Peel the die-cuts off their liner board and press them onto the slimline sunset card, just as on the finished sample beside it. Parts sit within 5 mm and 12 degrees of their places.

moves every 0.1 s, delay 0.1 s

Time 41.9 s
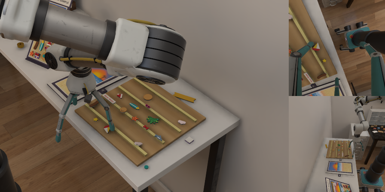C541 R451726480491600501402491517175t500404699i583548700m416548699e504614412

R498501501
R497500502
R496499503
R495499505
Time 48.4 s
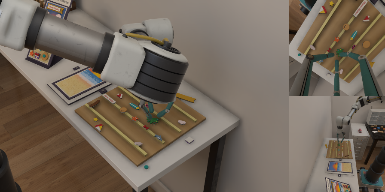C541 R509720486498600500570501571021t500483700i515508700m486508700e504614400

R520499501499521499500
R521499501500521499500e500500503
R521499500500522499500e501498503
R521498500500522499500
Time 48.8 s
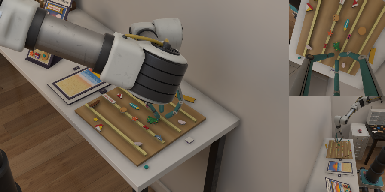C541 R516720486498600500585502553021t500483700i515508700m486508700e504615401

R521499500500522499500
R521500501500522499500
R520501501499521499500
R519503501499520499500
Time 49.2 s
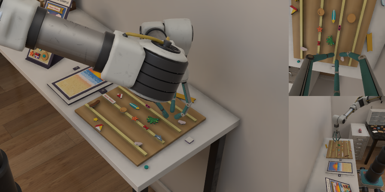C541 R524720486499600500595501531021t500483700i515508700m486508700e504615403

R515505501500516499500
R511506500500512499500
hold
R502502500
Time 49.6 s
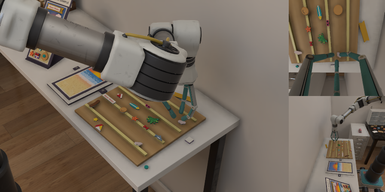C541 R529722486499600500599501514021t500483700i515508700m486508700e503616404

hold
hold
hold
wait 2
R500507500
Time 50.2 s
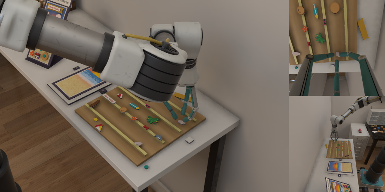C541 R529723486500600500599500512021t500483700i515508700m486508700e503617404

R501514501
R501517501
R500514500
R499508500
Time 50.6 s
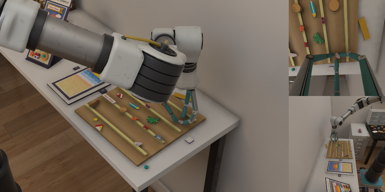C541 R530727486499600499599501512021t500483700i515508700m486508700e502619406

hold
R499501500501500500500
hold
R499499500
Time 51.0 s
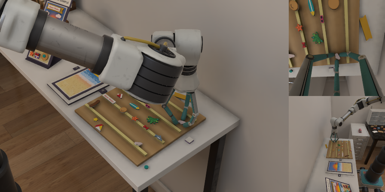C541 R530729486500600500599500512021t500483700i515508700m486508700e502620406

Rt500504500i497499500m503499500
Rt500506500i495498500m505498500
Rt500506500
Rt500506500i495497500m505497500
